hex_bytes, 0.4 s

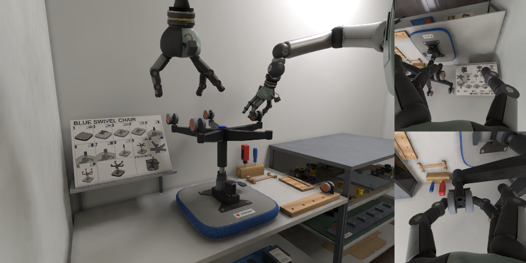R 322 98 1119, -22 91 36, -89 -4 -46, 42, tips 0 -31 145, 23 77 145, 0 29 146, -23 80 145. L -44 -12 547, -8 93 36, -97 2 -25, 86, tips 0 52 145, 23 -103 129, 0 -51 147, -23 -103 129. Base. Camera 568, 0 17 99, 100 2 0

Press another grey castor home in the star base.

85B7FF8A5800800800C888008008008008008008008008008008008008087FE7F9800800800533800800800800800800800800800800800800800800800
